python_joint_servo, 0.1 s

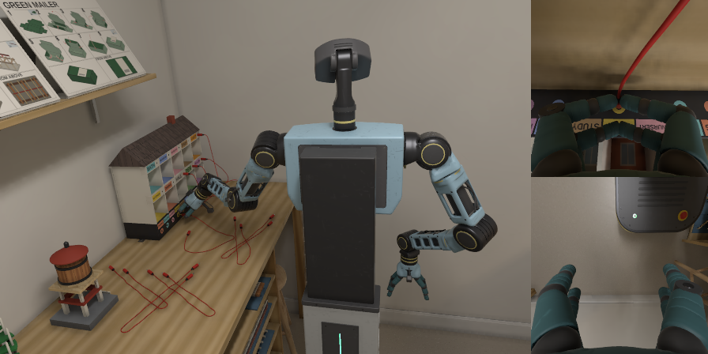R joints -6 32 -44 91 20 -64 -48, 265 -199 658, 0 0 -100, 0 100 0, 112, tips 19 -66 131, 19 66 131, -19 66 131, -19 -66 131. L joints 18 28 37 58 -27 -60 -34, 383 749 875, 0 71 -70, -100 0 0, 2, tips 19 8 109, 19 -10 109, -19 -5 107, -19 5 107. Torso joints 791. Base. Camera -1133 -125 1681, 89 28 -36, 27 -96 -8
right.servo_j([-0.113, 0.566, -0.774, 1.586, 0.343, -1.115, -0.842])
right.gripper.move(0.112)
right.move_thumb(0.019, -0.066, 0.131)
right.move_index(0.019, 0.066, 0.131)
right.move_middle(-0.019, 0.066, 0.131)
right.move_ring(-0.019, -0.066, 0.131)
left.servo_j([0.321, 0.481, 0.639, 1.007, -0.470, -1.039, -0.586])
left.gripper.move(0.002)
left.move_thumb(0.019, 0.008, 0.109)
left.move_index(0.019, -0.010, 0.109)
left.move_middle(-0.019, -0.005, 0.107)
left.move_ring(-0.019, 0.005, 0.107)
torso.move(0.791)
base.move(0.000, 0.000, 0.000)

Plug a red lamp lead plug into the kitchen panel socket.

left.servo_j([0.340, 0.502, 0.637, 0.963, -0.466, -1.017, -0.587])
left.gripper.move(0.000)
left.move_thumb(0.019, 0.001, 0.105)
left.move_index(0.019, 0.001, 0.100)
left.move_middle(-0.019, 0.002, 0.102)
left.move_ring(-0.019, -0.002, 0.102)
